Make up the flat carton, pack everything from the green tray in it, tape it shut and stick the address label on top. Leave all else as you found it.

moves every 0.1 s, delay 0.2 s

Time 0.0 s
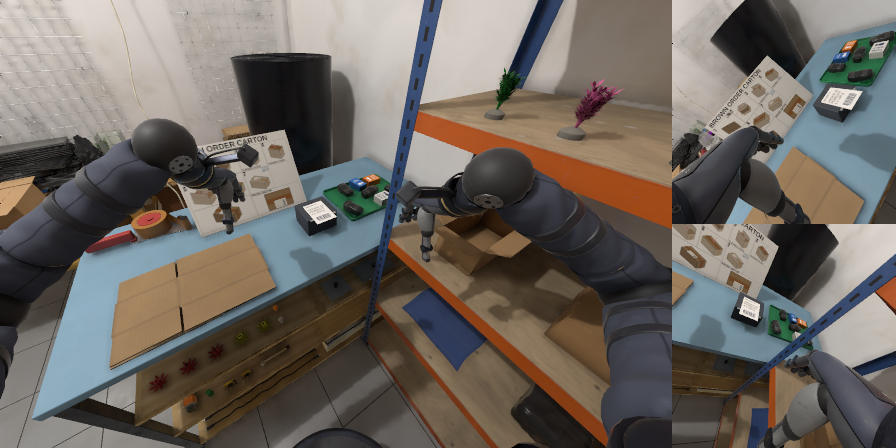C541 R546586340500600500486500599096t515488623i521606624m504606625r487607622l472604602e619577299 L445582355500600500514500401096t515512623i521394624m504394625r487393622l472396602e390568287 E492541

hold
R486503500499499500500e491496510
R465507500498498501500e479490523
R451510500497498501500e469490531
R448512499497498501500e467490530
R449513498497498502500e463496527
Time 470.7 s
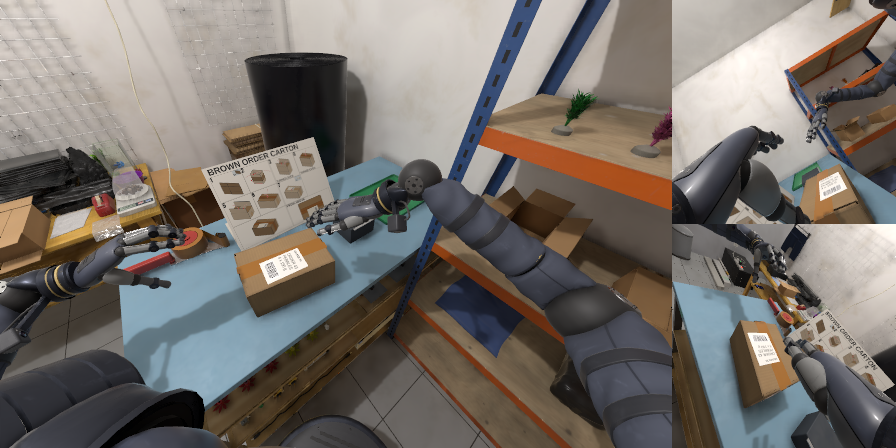C543 R511602345491600503406490532030t555604575i527643596m504653602r483645598l460623585e596582290 L419596323575556536454582467096t515512623i521394624m504394625r487394622l472396602e387600226 E517543

hold
hold
hold
hold
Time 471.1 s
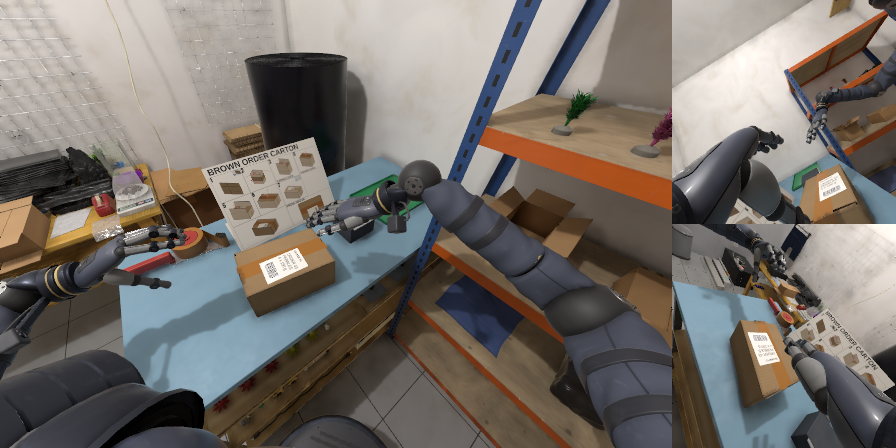C543 R511603346491600503406490532030t555604575i527643596m504653602r483645598l460623585e596582290 L419596323575556536454582467096t515512623i521394624m504394625r487394622l472396602e387600225 E517543

hold
hold
hold
hold
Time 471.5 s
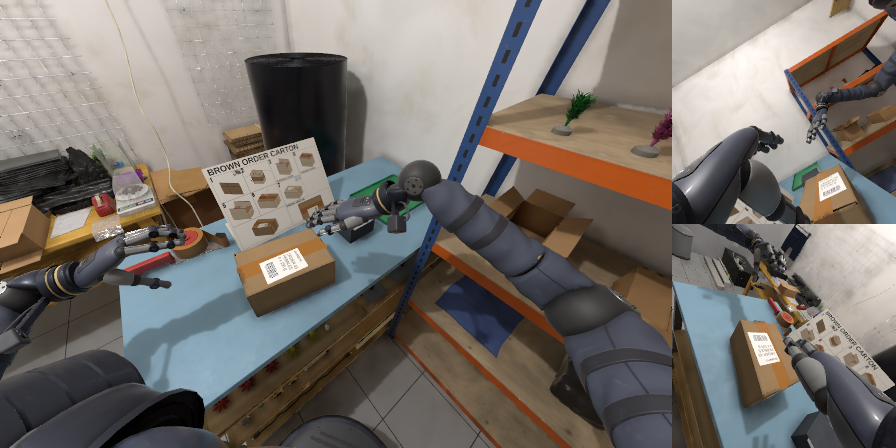C543 R511603345491600503406490532030t555604575i527643596m504653602r483645598l460623585e596582290 L419596323575556536454582467096t515512623i521394624m504394625r487394622l472396602e387600225 E517543

hold
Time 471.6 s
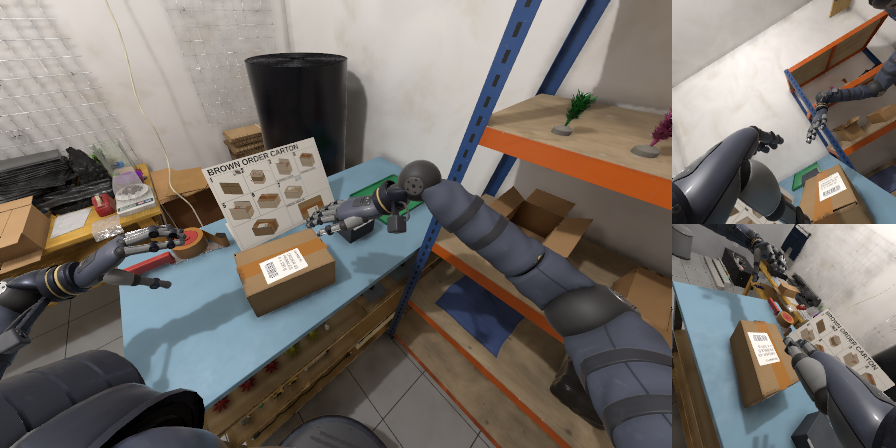C543 R511603345491600503406490532030t555604575i527643596m504653602r483645598l460623585e596582290 L419596323575556536454582467096t515512623i521394624m504394625r487394622l472396602e387600225 E517543

hold
hold
hold
hold
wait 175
done
